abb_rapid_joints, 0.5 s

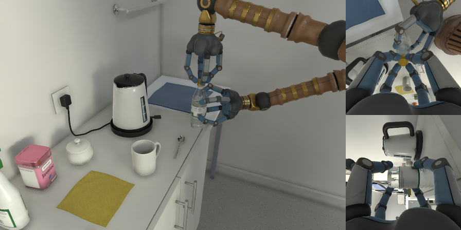R joints 5 68 -109 49 36 39 -94, 822 289 102, 21 98 0, -69 15 -71, 81, tips 0 -51 178, 52 -1 178, -1 49 178, -50 -1 178. L joints -30 83 77 74 -80 -100 29, 824 292 223, 0 0 -100, -34 -94 0, 24, tips 0 21 178, 22 -1 178, 0 -23 179, -22 0 178. Torso joints 306. Camera 0 777 619, 79 -35 -51, -39 -92 3
T_ROB_R: MoveAbsJ [4.8,68.2,-109.1,49.4,35.9,39.0,-94.0], vmax, fine, tool0;
T_ROB_R: g_MoveTo 81.0;
T_ROB_R: Set_thumb [0.0,-51.4,178.4];
T_ROB_R: Set_index [51.9,-1.4,177.9];
T_ROB_R: Set_middle [-1.5,49.2,177.8];
T_ROB_R: Set_ring [-49.7,-0.6,178.0];
T_ROB_L: MoveAbsJ [-30.2,83.4,76.9,73.5,-79.6,-100.2,28.8], vmax, fine, tool0;
T_ROB_L: g_MoveTo 24.3;
T_ROB_L: Set_thumb [0.0,20.7,178.3];
T_ROB_L: Set_index [21.6,-0.6,177.7];
T_ROB_L: Set_middle [-0.3,-23.2,178.5];
T_ROB_L: Set_ring [-22.3,0.0,178.1];
Set_torso [305.7];

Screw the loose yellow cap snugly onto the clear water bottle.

T_ROB_R: MoveAbsJ [4.7,68.2,-109.1,49.2,35.9,39.2,-93.8], vmax, fine, tool0;
T_ROB_R: g_MoveTo 65.9;
T_ROB_R: Set_thumb [-0.5,-36.0,173.5];
T_ROB_R: Set_index [34.9,6.5,172.9];
T_ROB_R: Set_middle [8.0,32.2,172.7];
T_ROB_R: Set_ring [-28.9,-10.3,170.0];
T_ROB_L: MoveAbsJ [-29.7,81.1,73.7,73.8,-76.4,-102.6,-7.9], vmax, fine, tool0;
T_ROB_L: g_MoveTo 9.5;
T_ROB_L: Set_thumb [-1.0,-3.3,163.3];
T_ROB_L: Set_index [-11.3,-1.2,155.7];
T_ROB_L: Set_middle [-0.8,14.7,152.5];
T_ROB_L: Set_ring [12.7,-3.0,155.1];
